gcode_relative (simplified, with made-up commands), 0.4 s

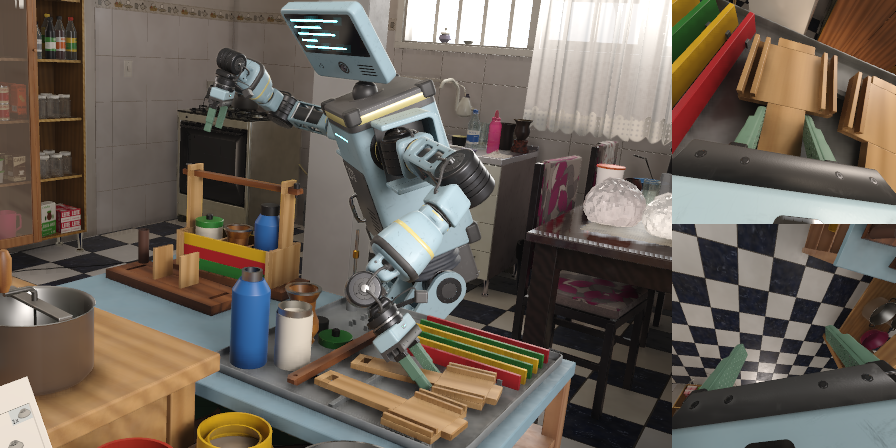R 491 -369 1136, 23 -8 -97, 33 94 0, 110. L 123 747 803, -58 41 -71, 57 82 0, 50. Base. Camera 594 1948 1397, -21 -95 -23, -98 20 7

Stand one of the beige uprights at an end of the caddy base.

T2 G91 G1 X1.6 Y-4.2 Z38.8 A-1.0 B-1.7 C-0.5 S39.9
